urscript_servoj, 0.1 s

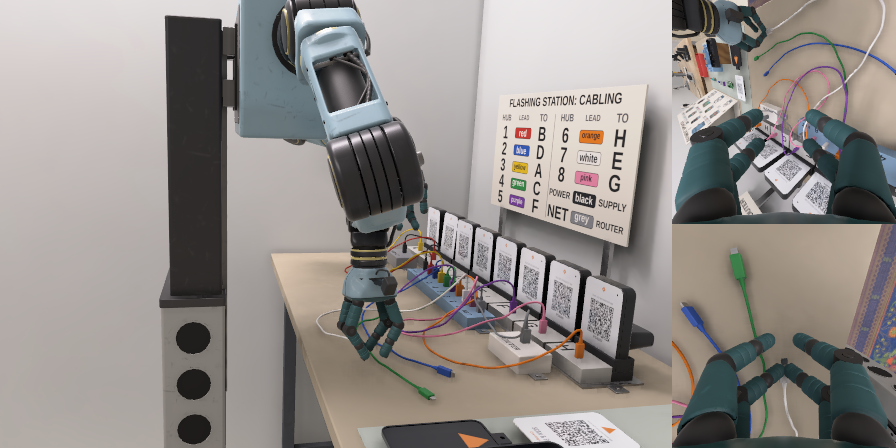R joints 6 56 -76 131 16 -85 -110, 174 -196 45, 2 -14 -99, -99 -14 0, 17, tips 19 -17 131, 19 17 131, -19 7 128, -19 -6 128. L joints 17 63 -45 128 85 -54 -47, 330 84 214, 0 -70 -71, 0 71 -70, 43, tips 19 30 131, 19 -29 131, -19 -30 132, -19 30 131. Torso joints 841. Base. Camera -68 -1040 407, 20 96 -18, 98 -20 3
servoj([0.1111, 0.9746, -1.3213, 2.2881, 0.2713, -1.4890, -1.9205]) # right
rq_move(215) # right
set_thumb([0.019, -0.017, 0.131]) # right
set_index([0.019, 0.017, 0.131]) # right
set_middle([-0.019, 0.007, 0.128]) # right
set_ring([-0.019, -0.006, 0.128]) # right
servoj([0.2969, 1.0915, -0.7797, 2.2393, 1.4904, -0.9433, -0.8263]) # left
rq_move(156) # left
set_thumb([0.019, 0.030, 0.131]) # left
set_index([0.019, -0.029, 0.131]) # left
set_middle([-0.019, -0.030, 0.132]) # left
set_ring([-0.019, 0.030, 0.131]) # left
set_torso([0.841])
set_base([0.000, 0.000, 0.0000])

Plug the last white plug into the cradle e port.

servoj([0.1733, 0.9635, -1.2443, 2.2881, 0.4194, -1.4305, -1.9708]) # right
rq_move(216) # right
set_middle([-0.019, -0.007, 0.120]) # right
set_ring([-0.019, 0.009, 0.120]) # right
rq_move(155) # left
set_index([0.019, -0.030, 0.131]) # left
set_base([0.000, 0.000, -0.0003])
